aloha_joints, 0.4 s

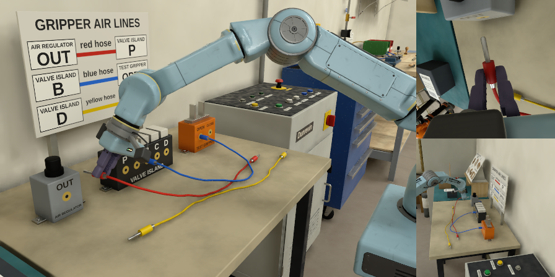R joints -18 56 27 65 -18 39 21, 668 428 116, 25 48 -84, 11 -88 -47, 13. Torso joints 530. Base. Camera 83 876 436, 53 -78 -33, -82 -57 1
[-0.319, 0.985, 0.473, 1.132, -0.321, 0.681, 0.374, 0.18, 0.530, 0.000, 0.000, 0.000]

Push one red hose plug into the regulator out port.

[-0.343, 0.982, 0.419, 1.138, -0.284, 0.598, 0.514, 0.01, 0.530, 0.000, 0.000, 0.000]
